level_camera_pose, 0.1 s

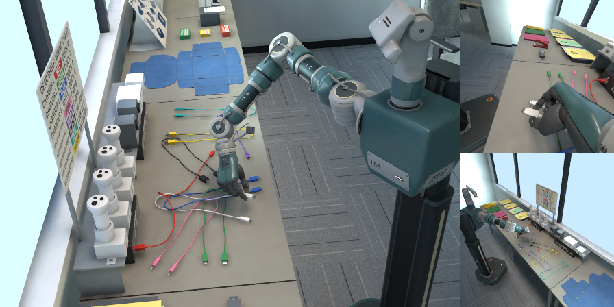R -7 1104 1364, 44 89 -13, -29 0 -96, 5, tips 15 32 124, 16 59 126, 6 44 70, -10 40 62, -21 40 56. Base. Camera 1168, -3 57 82, 100 5 0
R498776591544589487471500404005t500500500i500500500m500500500r500500500l500500500 B500500500

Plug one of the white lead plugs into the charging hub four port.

R498776591544589487471500404000t501509497i501491497m500500498r500500497l500500499
